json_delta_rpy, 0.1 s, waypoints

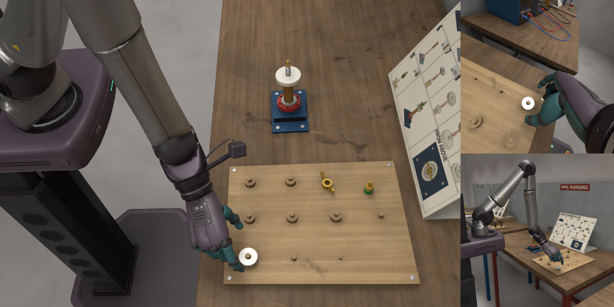R 423 -214 927, 35 3 -94, 6 -100 0, 48, tips 15 3 124, 15 90 125, 7 44 74, -10 40 66, -21 39 59. Base. Camera 519 -558 1689, -13 59 -80, 99 5 -13

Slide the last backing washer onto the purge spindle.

{"arm": {"position": {"x": -0.8, "y": -3.5, "z": -1.8}, "rotation": {"roll": -0.1, "pitch": 0.0, "yaw": -0.3}, "grip": 0.50, "thumb": {"thumb_x": 0.0, "thumb_y": -0.2, "thumb_z": 0.1}, "index": {"index_x": -0.1, "index_y": 0.1, "index_z": -0.2}, "middle": {"middle_x": 0.0, "middle_y": 0.0, "middle_z": 0.1}, "ring": {"ring_x": 0.0, "ring_y": 0.0, "ring_z": 0.2}, "little": {"little_x": 0.5, "little_y": 0.2, "little_z": -0.7}}}
